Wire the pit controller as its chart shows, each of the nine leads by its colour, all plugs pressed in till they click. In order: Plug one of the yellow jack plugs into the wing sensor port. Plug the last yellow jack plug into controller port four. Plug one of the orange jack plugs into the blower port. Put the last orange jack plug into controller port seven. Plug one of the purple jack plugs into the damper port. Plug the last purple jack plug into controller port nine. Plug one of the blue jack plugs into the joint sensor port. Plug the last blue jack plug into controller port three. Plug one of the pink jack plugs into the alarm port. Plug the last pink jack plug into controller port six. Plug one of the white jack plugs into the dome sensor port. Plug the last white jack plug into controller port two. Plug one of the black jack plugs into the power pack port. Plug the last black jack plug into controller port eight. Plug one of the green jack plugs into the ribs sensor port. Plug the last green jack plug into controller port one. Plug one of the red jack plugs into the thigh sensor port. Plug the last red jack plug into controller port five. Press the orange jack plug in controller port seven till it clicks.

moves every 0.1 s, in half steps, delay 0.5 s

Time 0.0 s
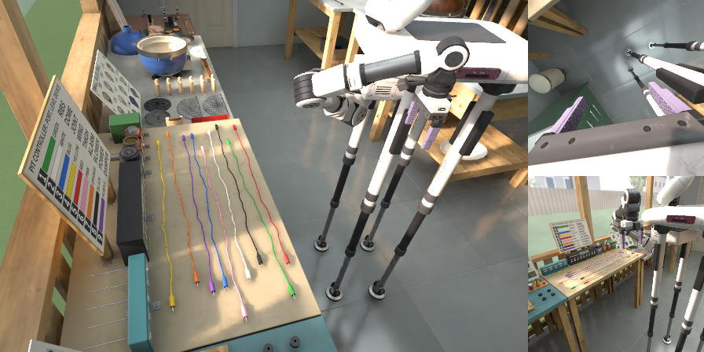C542 R612633449501600500496500600110e536616476

hold
B504502504
B514508516
B528516531
B540524545
B548529553
B549530555
B546528551
B537523543
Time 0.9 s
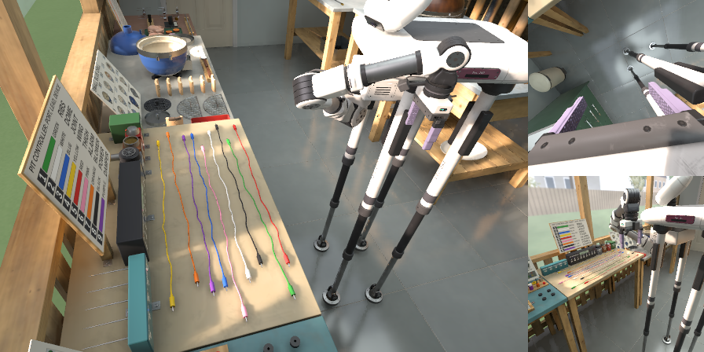C542 R612632446500600500493500600110e535616472

B526515530
B512507514
hold
hold
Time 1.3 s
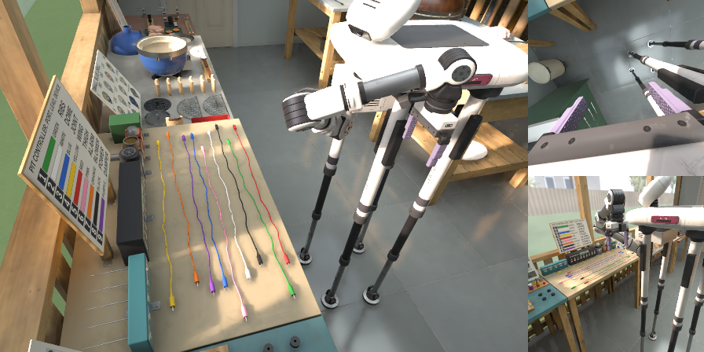C542 R607633428501600500478500598110e528616445

hold
hold
hold
hold
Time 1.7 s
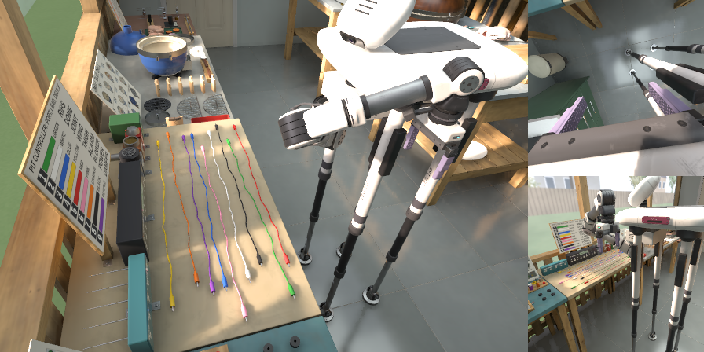C542 R605633419501600501471499596110e525616426

hold
R500502500501500498500
R503504503505502497500
R505510507509506492500e487500507
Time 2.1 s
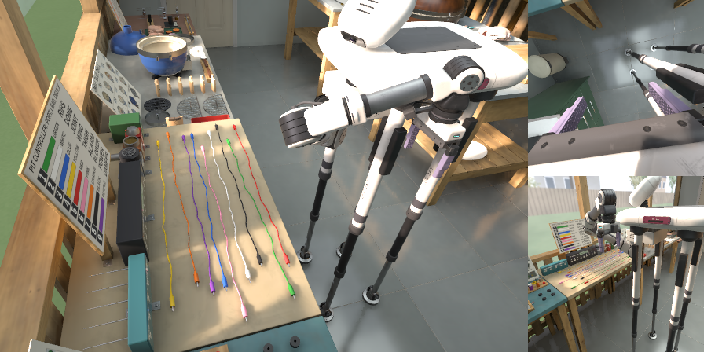C542 R606633420501600500471500596110e526616427

R508514509514510489500e479498514
R510516513520514485500e472500516
R516518515525518479500e466504519
R520516516531524474500e460506524
R523512516538532469500e453506529
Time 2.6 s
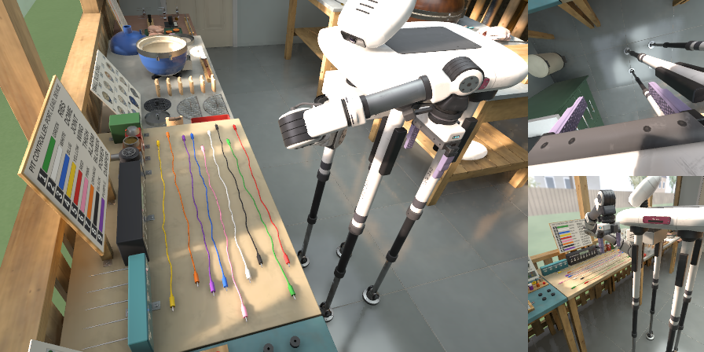C542 R606633420502600503472498596110e525617426

R525504510542540464500e449508534
R527494501546546462500e444508540
R527482489550554458500e442510546
R525468469555562454500e442508553
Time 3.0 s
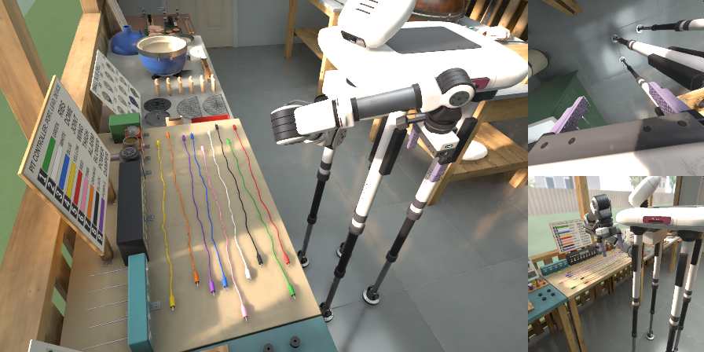C542 R608636422513598514481488597110e520617430

R517460444557572451500e439512559
R501452416560580451500e440512567
R478450387562586449500e441512573
R448454360564592449500e445512577
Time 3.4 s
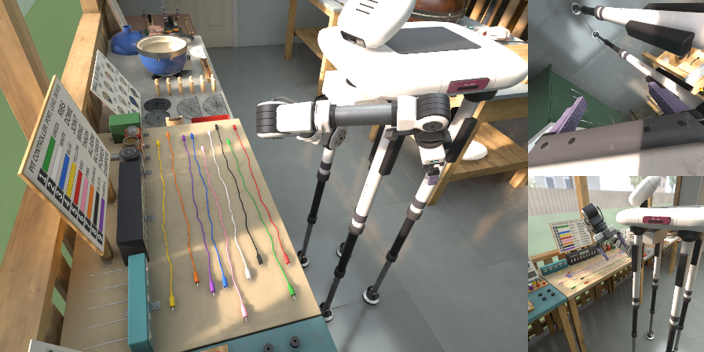C542 R614637424546581536504458591110e510618436

R412466341566598448500e449512582
R371486331567600449500e452514587
R332510333566602450500e459514588
R298536346565604452500e465512590
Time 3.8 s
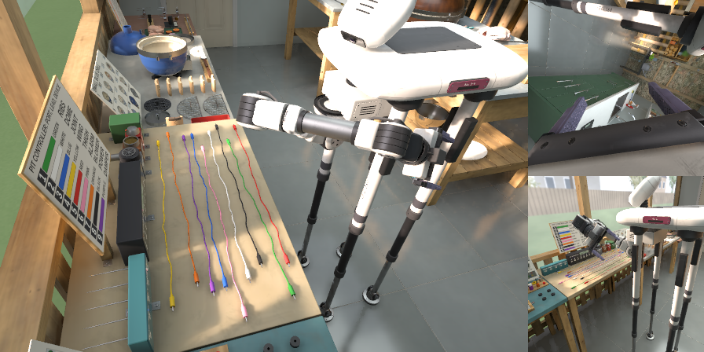C542 R616629410586544526523421557110e498620448

R272562372565602452500e473510591
R256588408563600454500e479510589
R251608445561596457500
R258622484558590460500
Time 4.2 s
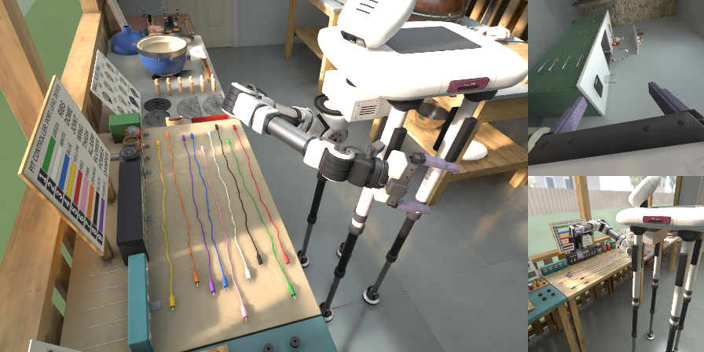C542 R595623377596509472509400499110e487622464

R276628519556584460500e495506576
R299628548552576465500e499504571
R329622568546568468500
R359612579541560472500
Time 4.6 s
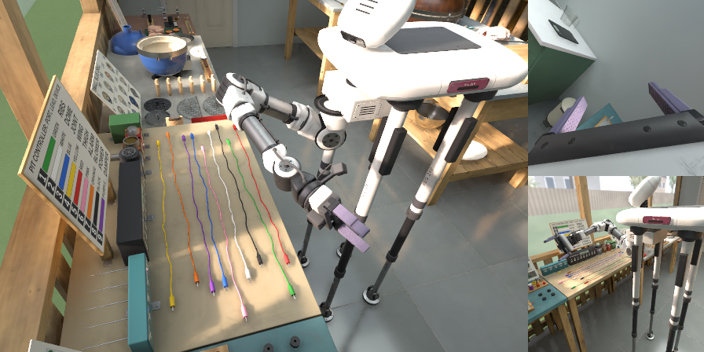C542 R548638353557509418462415464110e481624483

R390596578536550475500e506500543
R418578573529540480500e506500533
R442560559523530485500e504500527
R462542544516522490500e505500517
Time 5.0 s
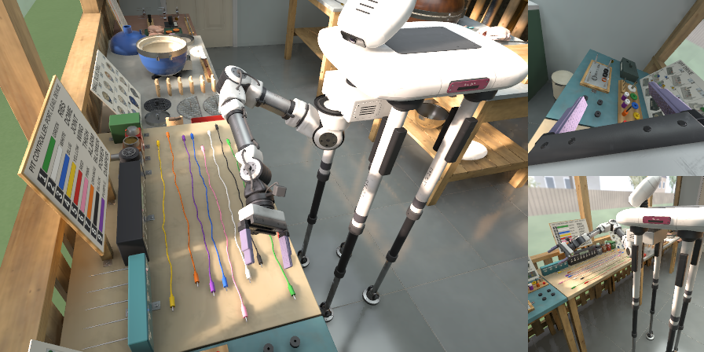C542 R508661357515531406425441469110e479626499

R480522525509512495500e504498508
R494508508504504498500e502498501
hold
hold
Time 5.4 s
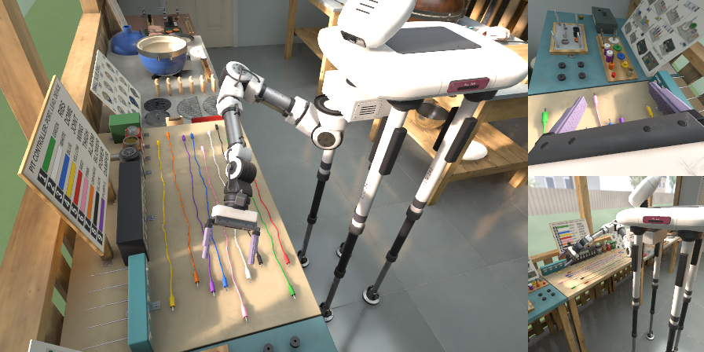C542 R481683374488556418407464489110e480627509

R500500500
R494502498503500500460
R481510492507498498460e493510489
R461518484511496496460e481534482
